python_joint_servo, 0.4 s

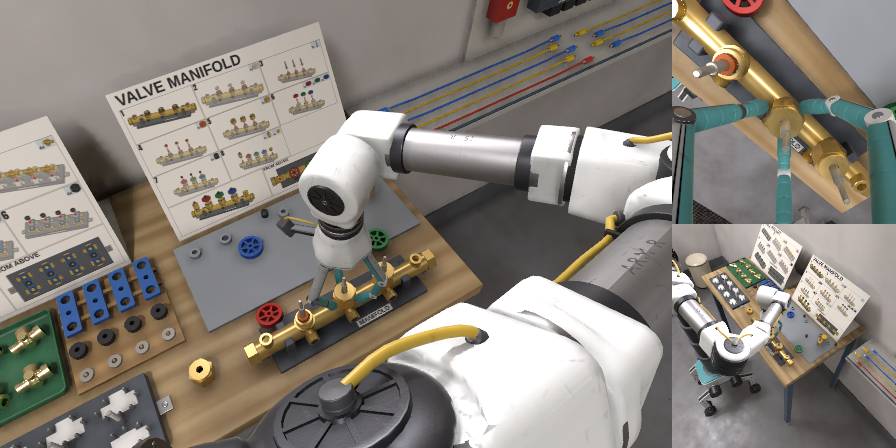R joints 49 77 -70 118 -108 76 -71, 348 -324 67, 0 0 -100, 38 -92 0, 37, tips 0 -26 199, 22 13 199, -21 12 199. Torso joints 512. Base. Camera 10 -193 769, 55 -20 -81, -38 -92 -3
arm.servo_j([0.853, 1.350, -1.224, 2.063, -1.881, 1.335, -1.241])
arm.gripper.move(0.037)
arm.move_thumb(0.000, -0.026, 0.199)
arm.move_index(0.022, 0.013, 0.199)
arm.move_middle(-0.021, 0.012, 0.199)
torso.move(0.512)
base.move(0.000, 0.000, 0.000)

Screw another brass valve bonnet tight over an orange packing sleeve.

arm.servo_j([0.854, 1.350, -1.224, 2.062, -1.880, 1.335, -1.270])
arm.gripper.move(0.010)
arm.move_thumb(0.000, -0.012, 0.196)
arm.move_index(0.005, 0.003, 0.195)
arm.move_middle(-0.004, 0.003, 0.194)
